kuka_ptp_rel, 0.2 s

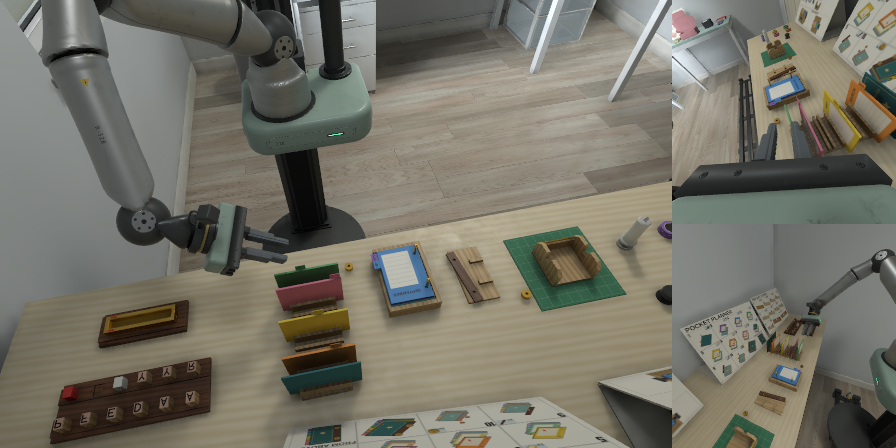R joints -121 -51 -138 107 -153 -56 -116, 499 -36 149, 6 84 -54, 97 -18 -18, 19. Torso joints 532. Base. Camera 911 45 717, -62 4 -78, 15 99 -8

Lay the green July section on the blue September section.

PTP_REL {A1 -1.96, A2 -0.05, A3 -1.34, A4 -3.86, A5 -6.01, A6 -1.76, A7 -4.01}
